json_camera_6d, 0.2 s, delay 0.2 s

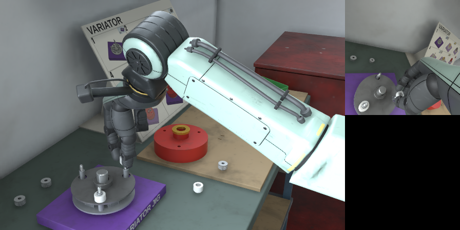R -85 70 723, 0 90 43, -37 -40 84, 9, tips 20 41 148, 31 69 150, 8 70 150, -13 52 67. Camera 1278, 0 -90 -43
{"arm": {"position": [-0.085, 0.070, 0.723], "rotation": [-0.929, 0.157, -0.335, -0.370, -0.401, 0.838], "gripper": 0.009, "thumb": [0.020, 0.041, 0.148], "index": [0.031, 0.069, 0.150], "middle": [0.008, 0.070, 0.150], "ring": [-0.013, 0.052, 0.067]}}

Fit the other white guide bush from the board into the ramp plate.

{"arm": {"position": [-0.085, 0.089, 0.732], "rotation": [-0.930, 0.155, -0.333, -0.367, -0.402, 0.838], "gripper": 0.000, "thumb": [0.021, 0.053, 0.145], "index": [0.030, 0.064, 0.148], "middle": [0.008, 0.064, 0.148], "ring": [-0.013, 0.052, 0.067]}}
